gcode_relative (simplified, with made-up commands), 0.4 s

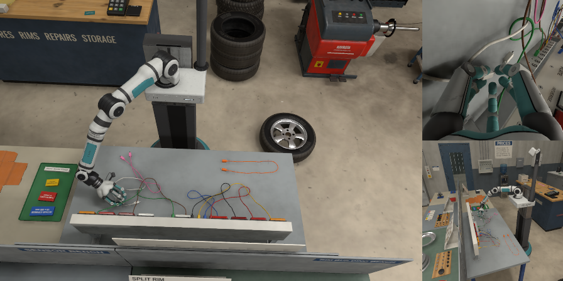R 637 -216 877, 31 70 -64, 75 23 62, 25, tips 0 -21 147, 19 -6 147, 12 17 147, -12 16 147, -21 -5 147. Base. Camera 1194 247 2393, -55 1 -84, -4 100 4

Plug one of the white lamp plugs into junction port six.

G91 G1 X-0.6 Y-0.6 Z-1.0 A0.0 B0.0 C0.0 S0.0
M100 (thumb) 0.0 13.0 -8.5
M100 (index) -19.4 6.1 -13.7
M100 (middle) -11.2 -16.0 -12.7
M100 (ring) 11.8 -15.7 -13.7
M100 (little) 18.3 6.2 -13.4
